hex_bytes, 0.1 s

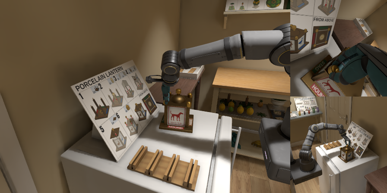R 79 326 702, -1 100 -1, 10 1 100, 13, tips 11 25 104, 18 51 106, 3 50 105. Base. Camera 459, -1 40 92, 100 3 0

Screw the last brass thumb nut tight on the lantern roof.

8008008007FA80986DFFF800800800800800800800800800800800800
